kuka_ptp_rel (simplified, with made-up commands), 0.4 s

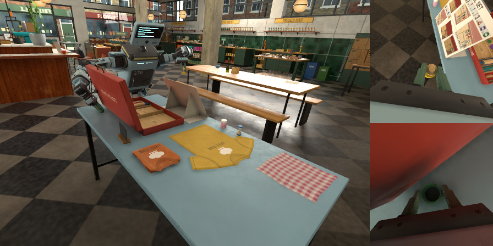R joints 121 78 -118 63 143 -65 -100, 482 -575 22, 26 53 -81, 90 -43 1, 55. L joints 150 65 -101 129 -101 66 -131, 514 238 290, 64 -22 -74, -33 -94 0, 25. Torso joints 358. Base. Camera 2024 -978 588, -70 58 -41, 63 78 4

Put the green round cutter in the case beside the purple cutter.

R: PTP_REL {A1 -0.72, A2 -0.16, A3 0.28, A4 -0.64, A5 1.17, A6 -0.28, A7 -0.93}
R: GRIP(26.2)
L: GRIP(11.0)
